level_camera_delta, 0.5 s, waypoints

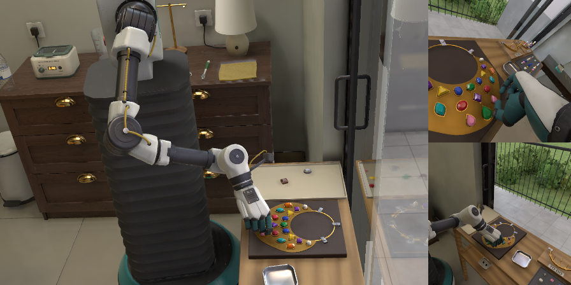R 29 1048 1145, 5 100 -2, 40 -4 -92, 7, tips 17 31 107, 18 63 108, 7 43 69, -10 40 61, -21 41 55. Base. Camera 1086, -6 54 84, 99 10 0

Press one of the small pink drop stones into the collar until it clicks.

R498486504494481487499t500500500i500500500m500500504r500499504l500500503 B501500500
